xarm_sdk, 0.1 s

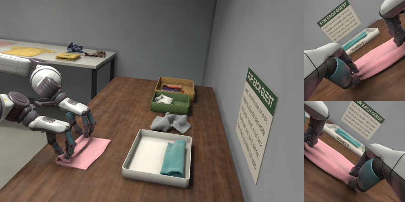R 822 -22 834, 34 -1 -94, 94 4 34, 5, tips 22 37 154, 31 62 154, 5 65 155. L 828 157 832, 34 -1 -94, -94 9 -34, 5, tips 22 -41 154, 30 -67 156, 6 -66 155. Base. Camera 1219 -923 1402, -10 94 -33, 99 14 9
right.set_servo_cartesian([822.3, -22.1, 833.8, 160.1, 1.5, 92.1])
right.set_gripper_position(38)
right.move_thumb(22.1, 37.4, 154.2)
right.move_index(30.6, 61.5, 154.4)
right.move_middle(5.5, 64.7, 154.9)
left.set_servo_cartesian([827.8, 156.9, 832.0, -160.2, 1.2, -95.2])
left.set_gripper_position(36)
left.move_thumb(22.1, -41.3, 154.5)
left.move_index(29.8, -67.3, 155.6)
left.move_middle(5.9, -66.3, 155.4)
base.move(0.0, 0.0, 0.0)

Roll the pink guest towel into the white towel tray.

right.set_servo_cartesian([826.8, -23.2, 838.2, 165.7, 1.0, 92.2])
right.set_gripper_position(1)
right.move_thumb(22.8, 56.3, 149.0)
right.move_index(29.6, 52.5, 151.4)
right.move_middle(6.0, 59.4, 152.3)
left.set_servo_cartesian([831.9, 157.1, 837.5, -165.8, 1.0, -95.3])
left.set_gripper_position(0)
left.move_thumb(23.0, -59.3, 149.4)
left.move_index(29.1, -56.3, 151.6)
left.move_middle(6.0, -60.3, 152.6)
base.move(0.1, 0.0, 0.0)
